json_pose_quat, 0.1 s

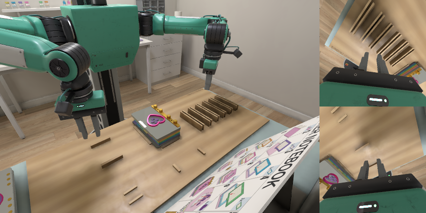R 584 -284 119, 1 0 -100, -36 -93 -1, 24. L 592 219 121, 1 0 -100, 51 -86 1, 24. Base. Camera 996 -348 449, -67 50 -55, 60 80 0
{"right": {"position": [0.584, -0.284, 0.119], "rotation": [0.003, -0.983, 0.183, -0.005], "gripper": 0.024}, "left": {"position": [0.592, 0.219, 0.121], "rotation": [0.002, 0.964, 0.265, 0.004], "gripper": 0.024}, "base": [0.000, 0.000, 0.000]}

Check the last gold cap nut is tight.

{"right": {"position": [0.584, -0.287, 0.119], "rotation": [0.001, -0.984, 0.178, -0.002]}, "left": {"rotation": [0.002, 0.964, 0.265, 0.003]}}
